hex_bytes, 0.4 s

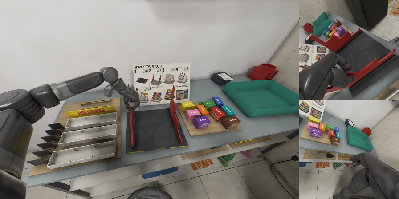R 490 320 37, 0 100 0, 38 0 92, 96, tips 15 -12 123, 21 106 124, 4 106 125, -13 107 122, -28 104 102. L -105 457 415, -13 99 -3, -99 -13 -3, 1, tips 17 -36 125, 22 -52 123, 8 -51 120, -10 -40 66, -21 -39 60. Base. Camera 611, 0 68 73, 100 0 0

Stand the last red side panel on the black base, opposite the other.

8008008008008008000008008008008008008008008008008008008008008008007F67EF8BD7F080C803FFF800800800800800800800800800800800800800800800800800800
